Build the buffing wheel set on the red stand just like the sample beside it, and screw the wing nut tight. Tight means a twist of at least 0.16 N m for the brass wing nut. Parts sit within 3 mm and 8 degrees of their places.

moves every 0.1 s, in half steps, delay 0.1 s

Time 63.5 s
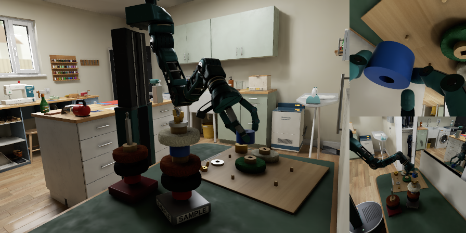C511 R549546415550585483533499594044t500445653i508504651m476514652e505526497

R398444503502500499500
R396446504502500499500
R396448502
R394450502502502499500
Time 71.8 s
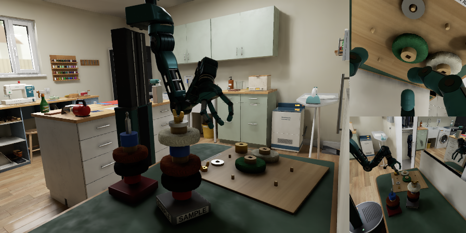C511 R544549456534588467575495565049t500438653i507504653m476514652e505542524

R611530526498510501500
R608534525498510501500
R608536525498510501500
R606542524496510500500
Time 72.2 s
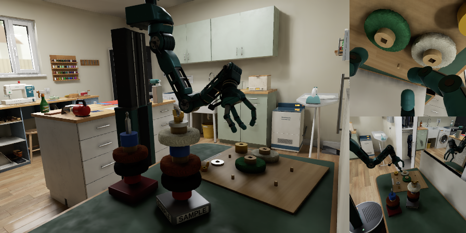C511 R569556462530588462581498559049t500438653i507504653m476514652e519537527

R600546521495510498500
R583556520493508498500
R564560516493506498500
R536552510495502498500
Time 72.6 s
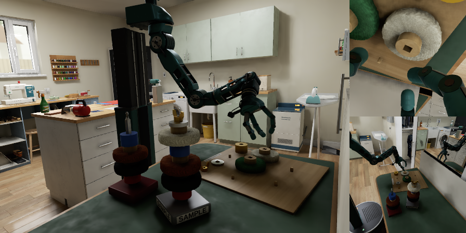C511 R585566465528586457584500554049t500438653i507504653m476514652e527534528

R514534503
R503518501499500498500
hold
hold
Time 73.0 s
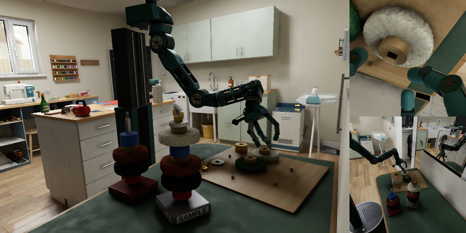C511 R589572466528585455584500554049t500438653i507504653m476514652e529533530

hold
hold
hold
R497498499
hold
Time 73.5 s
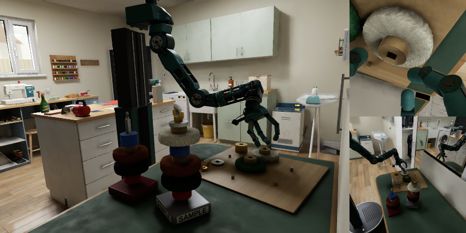C511 R589572466529585455584500554049t500438653i507504653m476514652e529533530

R499500498
hold
hold
R501504497
R502510495
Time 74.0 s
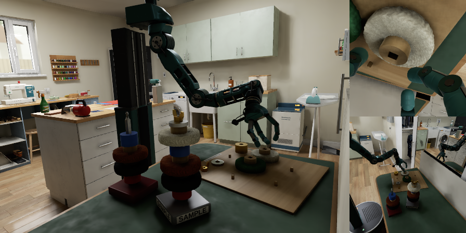C511 R589572466529585455584500554049t500438653i507504653m476514652e528533530

R503518492
R505524492
R502526493
R498522494
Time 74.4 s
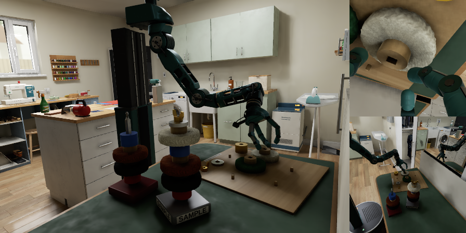C511 R589575465528585455584500554049t500438653i507504653m476514652e529533529

R497514497
R497508497
hold
hold
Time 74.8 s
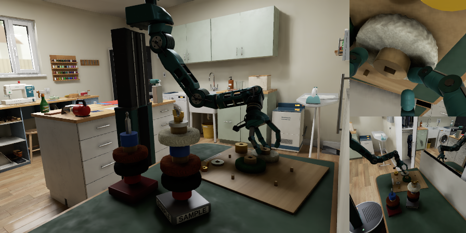C511 R589578464529585455584500554048t500438653i507504653m476514652e529533529

hold
Rt500513500
Rt500514500i497498497
Rt500514499i496498497
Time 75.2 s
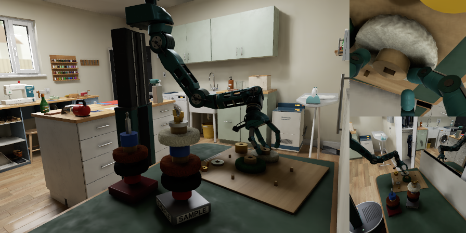C511 R589579464529585455584500554043t500445653i507504652m476514652e529533529

Rt500514499i496498497
Rt500514498i494497496
Rt500515498i492496495
hold
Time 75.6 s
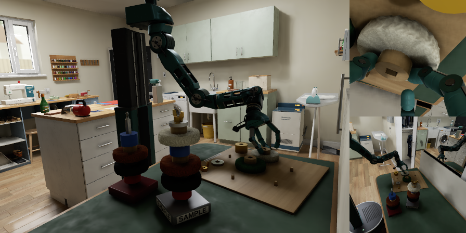C511 R589579464529585455584500554039t500451653i507504651m476514652e529533529

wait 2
R500490500
R500478500
R498458501
R493442498
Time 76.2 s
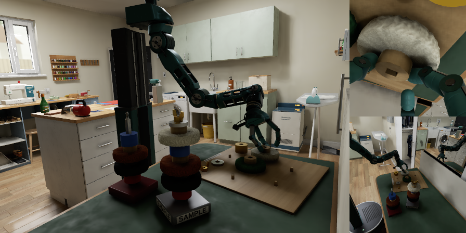C511 R589576464529585455584500554039t500451653i507504651m476514652e529533529

R478428493497498499500
R459426488
R437430481497496499500
R421434473497494499500
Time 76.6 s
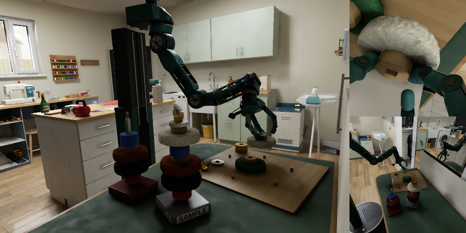C511 R583562462530584455584500555039t500451653i507504651m476514652e527534528

R411440468497494499500
R407444465497494499500
R406448463498494501500
R406450463500494500500
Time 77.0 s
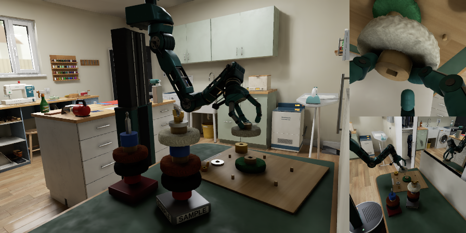C511 R563548455533583455581500559039t500451653i507504651m476514652e516538525

R408452462500494500500
R406454461500494500500
R403456460498494501500
R403456460498496501500
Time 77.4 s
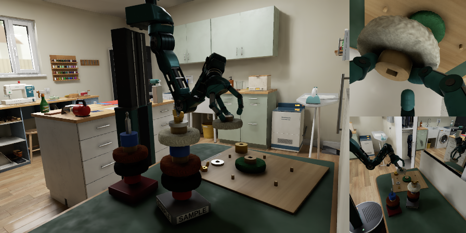C511 R546540448535583457578499562039t500451653i507504651m476514652e511538521

R403456460501496502500
R403456460501494502500
R403458460500494500500
R403460460498494501500
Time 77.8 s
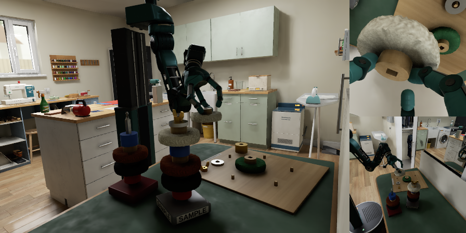C511 R523530439537583458575500566039t500451653i507504651m476514652e501536509

R403460460501494502500
R403460460501494502500
R401462459
R401464459500496500500
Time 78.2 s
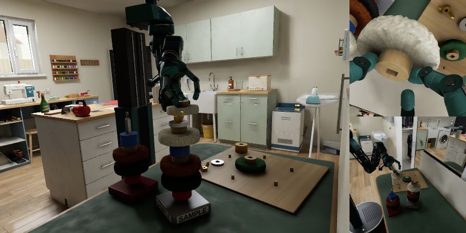C511 R506523432538584460573500569039t500451653i507504651m476514652e494532501

R402464458500494500500
R402466458501494502500
R401468459501494502500
R402472458501496502500
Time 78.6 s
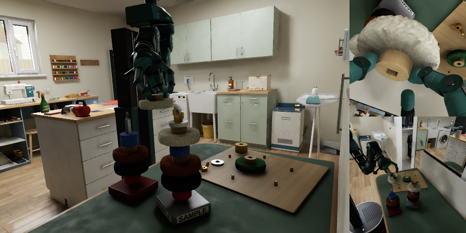C511 R486516423539584463570500572039t500451653i507504651m476514652e481525492

R413482463501496502500
R428494468501498502500
R451504478
R477508490500500500500
